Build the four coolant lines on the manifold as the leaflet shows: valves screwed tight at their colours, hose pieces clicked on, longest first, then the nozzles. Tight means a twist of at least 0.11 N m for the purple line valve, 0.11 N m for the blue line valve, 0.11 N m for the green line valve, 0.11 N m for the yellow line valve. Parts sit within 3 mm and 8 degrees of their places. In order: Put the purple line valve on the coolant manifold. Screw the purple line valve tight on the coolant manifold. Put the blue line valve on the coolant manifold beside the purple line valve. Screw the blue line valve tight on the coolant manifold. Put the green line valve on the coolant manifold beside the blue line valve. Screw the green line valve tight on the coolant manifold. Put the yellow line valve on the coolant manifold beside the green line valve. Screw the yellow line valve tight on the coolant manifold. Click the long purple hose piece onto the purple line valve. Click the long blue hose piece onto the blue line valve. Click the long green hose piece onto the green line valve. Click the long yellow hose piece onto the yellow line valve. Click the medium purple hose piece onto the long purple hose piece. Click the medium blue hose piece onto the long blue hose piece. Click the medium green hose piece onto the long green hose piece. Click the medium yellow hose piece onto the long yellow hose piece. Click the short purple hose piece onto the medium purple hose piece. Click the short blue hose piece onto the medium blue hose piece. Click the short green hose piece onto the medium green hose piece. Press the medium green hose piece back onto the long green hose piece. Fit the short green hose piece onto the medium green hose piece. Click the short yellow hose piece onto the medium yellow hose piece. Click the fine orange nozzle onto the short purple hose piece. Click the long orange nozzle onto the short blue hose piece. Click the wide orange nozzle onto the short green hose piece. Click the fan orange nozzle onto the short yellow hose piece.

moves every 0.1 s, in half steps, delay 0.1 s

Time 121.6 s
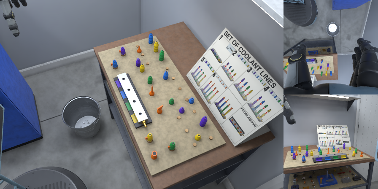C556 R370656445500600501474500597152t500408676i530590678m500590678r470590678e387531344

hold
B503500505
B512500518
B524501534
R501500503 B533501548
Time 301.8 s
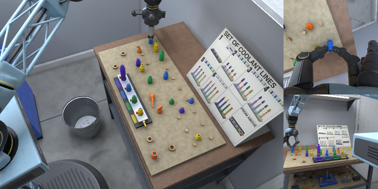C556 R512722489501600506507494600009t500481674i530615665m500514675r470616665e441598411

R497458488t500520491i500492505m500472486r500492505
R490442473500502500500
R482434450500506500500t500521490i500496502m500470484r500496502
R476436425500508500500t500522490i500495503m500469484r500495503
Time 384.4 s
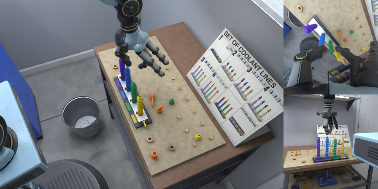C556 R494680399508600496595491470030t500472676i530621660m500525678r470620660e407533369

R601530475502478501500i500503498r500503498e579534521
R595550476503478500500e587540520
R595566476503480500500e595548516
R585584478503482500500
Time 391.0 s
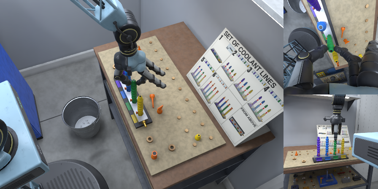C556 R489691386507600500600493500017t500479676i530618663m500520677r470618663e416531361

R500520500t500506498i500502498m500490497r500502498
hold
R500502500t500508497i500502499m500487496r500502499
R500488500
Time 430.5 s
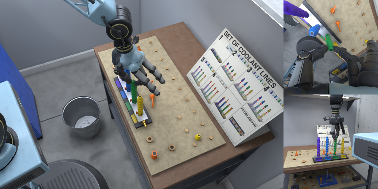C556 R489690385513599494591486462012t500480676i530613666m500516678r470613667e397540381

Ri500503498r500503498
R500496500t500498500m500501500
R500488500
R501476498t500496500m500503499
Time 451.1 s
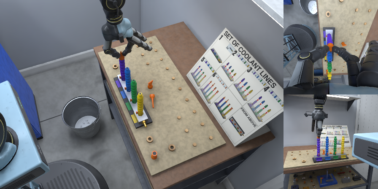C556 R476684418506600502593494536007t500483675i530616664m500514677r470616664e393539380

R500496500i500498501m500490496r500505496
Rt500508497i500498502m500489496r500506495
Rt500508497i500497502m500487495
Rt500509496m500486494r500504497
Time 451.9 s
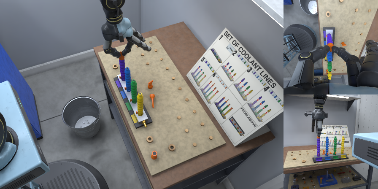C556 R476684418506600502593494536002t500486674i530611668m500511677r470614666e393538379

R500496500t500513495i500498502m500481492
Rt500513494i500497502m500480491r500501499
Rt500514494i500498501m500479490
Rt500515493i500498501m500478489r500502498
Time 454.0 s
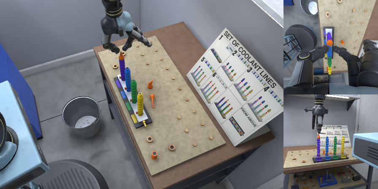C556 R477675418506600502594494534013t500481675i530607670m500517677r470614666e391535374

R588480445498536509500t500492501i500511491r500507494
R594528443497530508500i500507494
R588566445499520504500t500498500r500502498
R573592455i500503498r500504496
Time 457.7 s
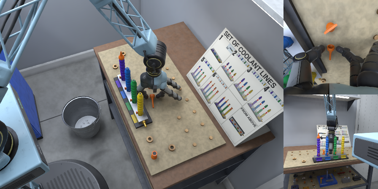C556 R510733395500600500600500507032t500470676i530625657m500526678r470622659e439571396

Rt500505500m500495500
Rt500505500m500495500
Rt500506500m500495500
Rm500495500
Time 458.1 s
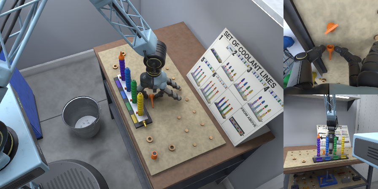C556 R510733395500600500600500507025t500472676i530625657m500520678r470622659e439571396

R504502501500500497500t500507499m500495500
Rt500503499m500499500
Rt500505498i500499501m500495498r500502498
Rt500508497i500495504m500490496r500498502
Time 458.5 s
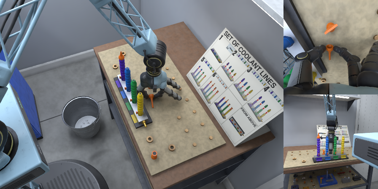C556 R510732396500600500600500507022t500473677i530625657m500518679r470622660e439571397

Rt500510497i500491508m500488495r500494505
R501500498r500492507
R500494500i500492506r500492506
R500486500i500492506r500493505
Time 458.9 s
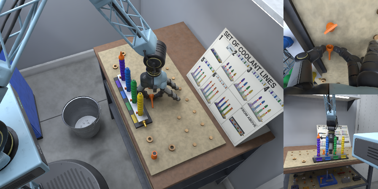C556 R510732395500600500600500507019t500475676i530615665m500517678r470613667e439571396

R500478500i500492506r500494504
R500476500i500492505m500488495r500495503
R500474500i500497502r500496502
R500480500i500499501r500496502
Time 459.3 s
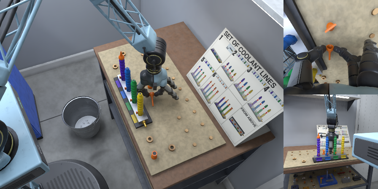C556 R510728396501600500600499507019t500475676i530606671m500517678r470607671e437568396

R500490500i500497501r500495503
R501498498i500499500r500494503
hold
hold
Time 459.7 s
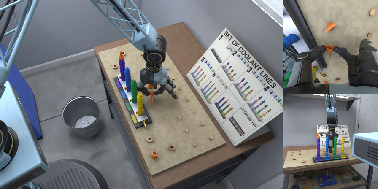C556 R510726396501600500600499507019t500475676i530601675m500517678r470601674e436567395

R500490500i500507496r500497501
R501478498
R509468494r500496501
R521470488e499492494
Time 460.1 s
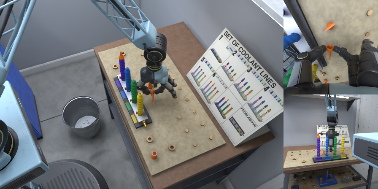C556 R511723395501600500600499507019t500475676i530605672m500517678r470597675e435565394

R536494482e520508497
R544520478e541526498
R536536482e542530501
R520536490e530528503
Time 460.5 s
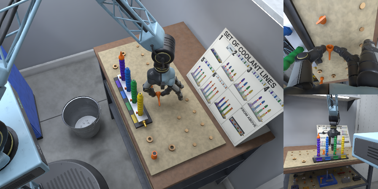C556 R518723391500600500600500507019t500475676i530607671m500517678r470594676e439566393

R508528496
R501520498
hold
hold
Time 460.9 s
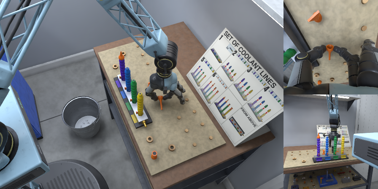C556 R520729390500600500600500507019t500475676i530607671m500517678r470594676e443571394

hold
R500506500
R502510501
R503510500
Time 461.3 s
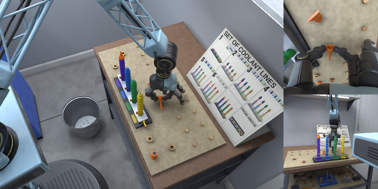C556 R520730390501600500600499507019t500475676i530607671m500517678r470594676e444571394

R501508498
hold
R499502502
hold
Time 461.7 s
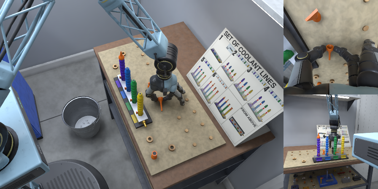C556 R520731390501600500600499507019t500475676i530607671m500517678r470594676e445572394

R500500500
hold
R500504500
R500508500
R500508500
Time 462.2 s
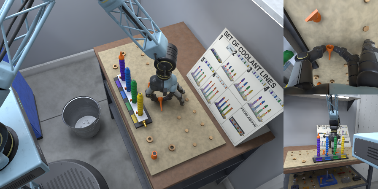C556 R520732390501600500600499507019t500475676i530607671m500517678r470594676e445573394

hold
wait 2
Rt500504499m500494498
Rt500501500i500501500m500499500
Rt500499500m500501500
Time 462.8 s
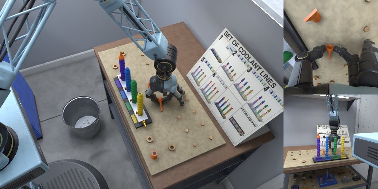C556 R520732390501600500600499507019t500475676i530607671m500517678r470594676e445573394

Rt500499500
Rt500499500i500500501
Rt500498500i500501500m500501500r500502499
Rt500495500i500502499m500505500r500504498
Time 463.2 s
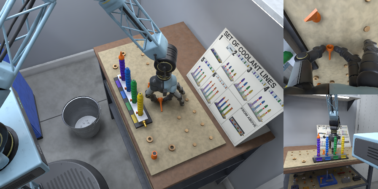C556 R520732390501600500600499507023t500473676i530607671m500519678r470594676e445573394

Rt500492499i500509493m500511499r500516492
Rt500494500i500512491m500509500r500520489
Rt500498500i500508494r500516490
Rt500501500i500506495r500514490
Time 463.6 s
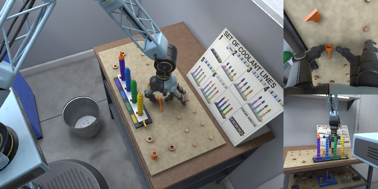C556 R520732390501600500600499507038t500466676i530614666m500528678r470611667e445573394

Rt500502500i500505496r500510492
R500498500i500505496r500507494
R500494500r500504497
R498486499i500505495
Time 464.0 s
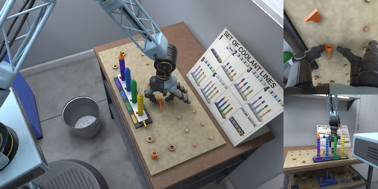C556 R520732390501600500600499507038t500468676i530619662m500529678r470622659e445573394

R498480499i500504496
R500474500i500504496
R500470500i500503497
R501470498
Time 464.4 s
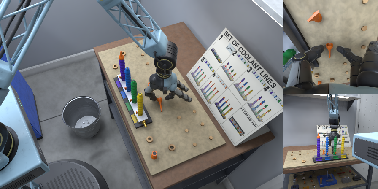C556 R520728391501600500600499507037t500468676i530620661m500529678r470625657e443571393

R500474497
R498482499500498500500i500503497e489492502
R496488499500496500500i500506495
R494494498
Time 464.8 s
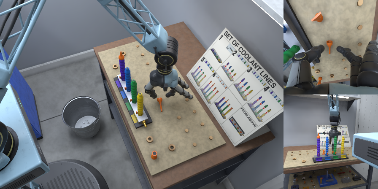C556 R520723390501600500600499507037t500468676i530618663m500529678r470625657e441567392

Ri500505496
Ri500503497
hold
hold
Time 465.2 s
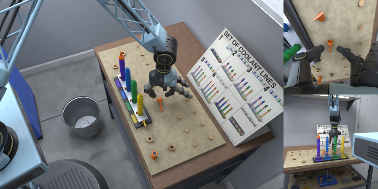C556 R519722390501600500600499508037t500468676i530623658m500529678r470625657e440566392

R500506500500496500500
R499516502500494500500
R499530502500496500500
R499538502500496500500
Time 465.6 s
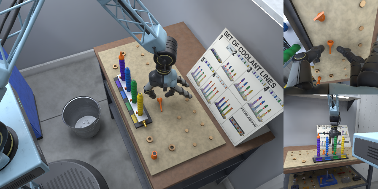C556 R519723390501600500599499511037t500468676i530625657m500529678r470625657e441567392

R500538500
R501530498
R498520499
R498514499
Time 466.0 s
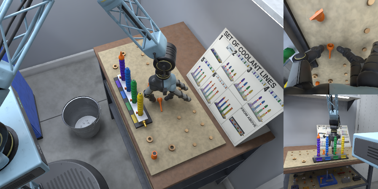C556 R519731390501600500599499512037t500468676i530625657m500529678r470625657e445572393

R500508500
hold
hold
R500502500
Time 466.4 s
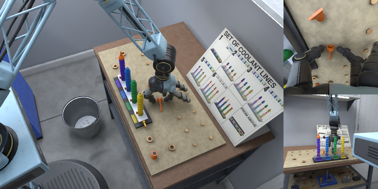C556 R519733390500600500599500513037t500468676i530625657m500529678r470625657e446573393

R500500500
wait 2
Rt500504500m500496500
Rt500505500m500495500
Rt500505500m500495500
Rt500505500m500495500
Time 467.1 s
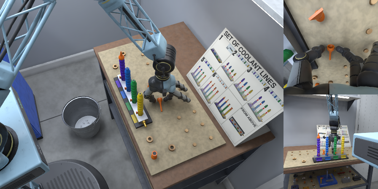C556 R519733390501600500599499512031t500471676i530625657m500526678r470625657e446572393

Rt500506500m500495500
Rt500506500m500495500
Rt500506500m500495500
Rt500506500m500495500
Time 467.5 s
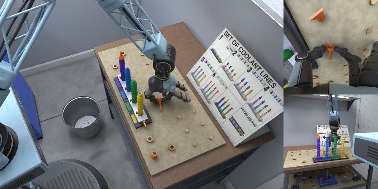C556 R519732390500600500599500512022t500475676i530625657m500520678r470625657e446572393

Rt500503499i500499501m500496499
Rt500506498i500496504m500492497r500498502
Rt500509496i500493506m500488495r500493506
Ri500493506r500492507
R500498500t500510497i500492506m500488496r500492507
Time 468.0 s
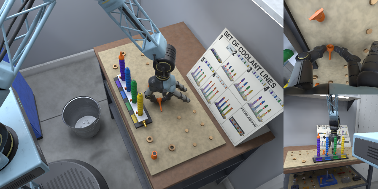C556 R519732390500600500599500512019t500476676i530621660m500518678r470622659e446572393

R500492500i500492506r500492506
R500486500i500492506r500492506
R500480500i500492505m500487495r500493505
R500476500i500492505
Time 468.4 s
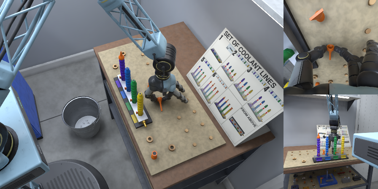C556 R519731390501600500599499512018t500477676i530612667m500519678r470612667e445571393

R500474500e484488501
R498478499i500494503
hold
R501498498i500495502
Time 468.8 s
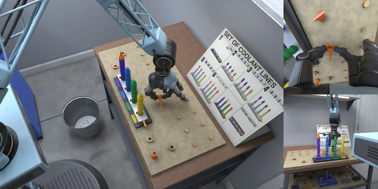C556 R519726390501600500599499512018t500477676i530603672m500519678r470608670e442568393

Ri500495502
Ri500495502
R500494500
R500484500
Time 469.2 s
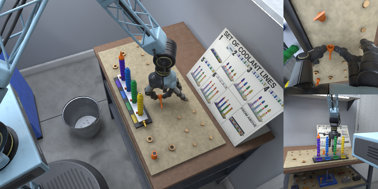C556 R519726390501600500599499512018t500477676i530597675m500519678r470608670e442568393

R497474500500494500500
R494468505500482500500
R488476509500464500500
R482496514500444500500
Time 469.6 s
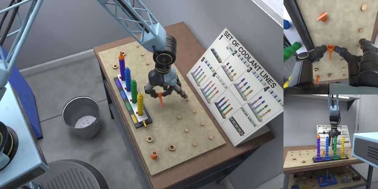C556 R518721391501600500598499519018t500477676i530595676m500519678r470608670e440565391

R479510515500436500500e507490483
R481518513500440500500
R483524513500450500500
R488530509500464500500
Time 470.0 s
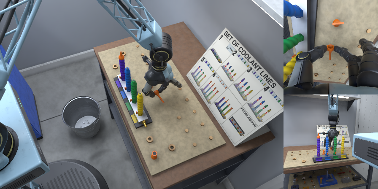C556 R514722394500600500581499559018t500477676i530595676m500519678r470608670e441562387

R492530504500478500500
R496522502500490500500
R500514500
R501506498
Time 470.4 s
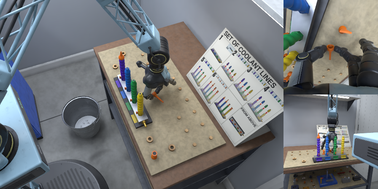C556 R512728395500600500568500573018t500477676i530595676m500519678r470608670e445564386

hold
hold
hold
R502506501
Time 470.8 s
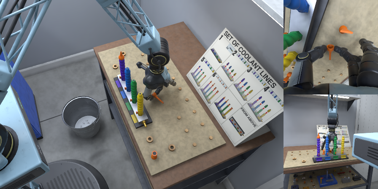C556 R512728395500600500568500573018t500477676i530595676m500519678r470608670e445564386

R500510500
R500510500
R500508500
hold
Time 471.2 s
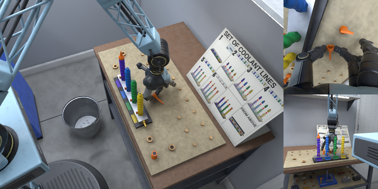C556 R513730395500600500568500573018t500477676i530595676m500519678r470608670e446565387

R500502500
hold
hold
R500504500
R500508500
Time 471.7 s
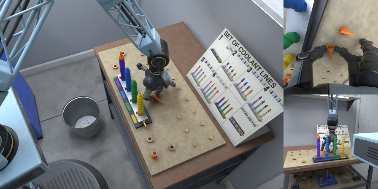C556 R512731395500600500568500573018t500477676i530595676m500519678r470608670e447566387

hold
hold
hold
Rt500504499m500493498
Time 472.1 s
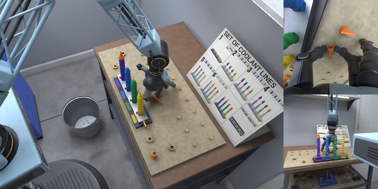C556 R512732395500600500568500573018t500477676i530595676m500519678r470608670e447566387

Rt500501500m500499500
Rt500499500m500501500
hold
Rt500499499m500500499
Rt500499500m500501500
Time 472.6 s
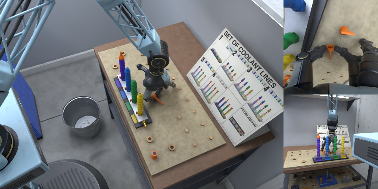C556 R512732395500600500568500573022t500475677i530595676m500521679r470608670e447566387

Rt500495500i500502499m500505500r500501499
Rt500491500i500514492m500510500r500509494
Rt500493500i500517491m500508500r500513490
Rt500497500i500516490
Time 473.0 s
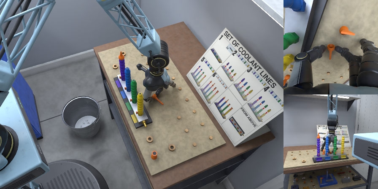C556 R512732395500600500568500573030t500471676i530599674m500525679r470610669e447566387

Ri500514491r500509493
Ri500512491r500506495
Ri500509493
R500496500
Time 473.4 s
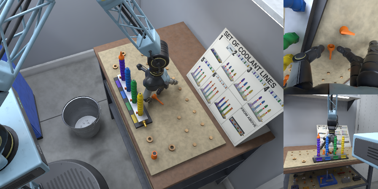C556 R512732395500600500568500573038t500468676i530622660m500530679r470624658e447566387

R500488500i500503497
R500480500
R500472500
R500468500i500503497
